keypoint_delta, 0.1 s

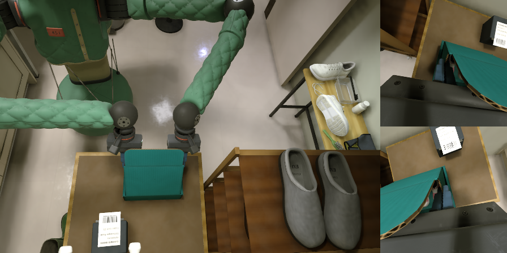R -98 924 273, 2 87 -50, -100 2 0, 2. L 102 922 283, 3 86 -51, -100 -2 -9, 2. Base. Camera 1133, 13 90 42, 99 -14 0

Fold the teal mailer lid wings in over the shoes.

R499531534498476466507476466 L500531533505478470496478469 B500500500
